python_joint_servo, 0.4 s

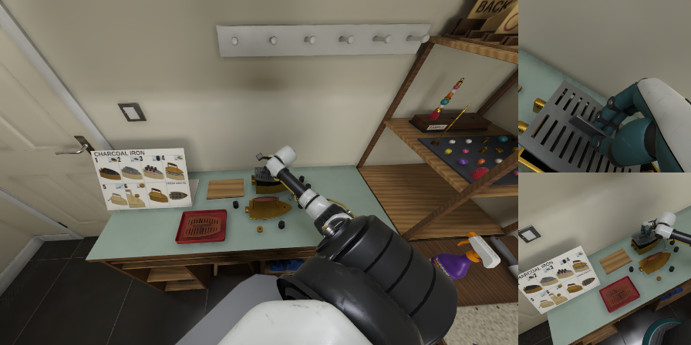R joints 10 37 82 21 -58 40, 493 -516 116, 10 12 -99, 79 -61 0, 0, tips 15 39 124, 24 54 125, 7 53 126, -10 42 56, -22 42 51. Torso joints 458. Base. Camera 53 -59 761, 53 -46 -72, -66 -75 0
arm.servo_j([0.175, 0.650, 1.436, 0.371, -1.021, 0.690])
arm.gripper.move(0.000)
arm.move_thumb(0.015, 0.039, 0.124)
arm.move_index(0.024, 0.054, 0.125)
arm.move_middle(0.007, 0.053, 0.126)
arm.move_ring(-0.010, 0.042, 0.056)
arm.move_little(-0.022, 0.042, 0.051)
torso.move(0.458)
base.move(0.000, 0.000, 0.000)

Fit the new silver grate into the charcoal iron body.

arm.servo_j([0.151, 0.628, 1.411, 0.335, -0.931, 0.675])
arm.move_thumb(0.016, 0.056, 0.118)
arm.move_index(0.023, 0.047, 0.122)
arm.move_middle(0.006, 0.043, 0.121)
arm.move_ring(-0.011, 0.043, 0.056)
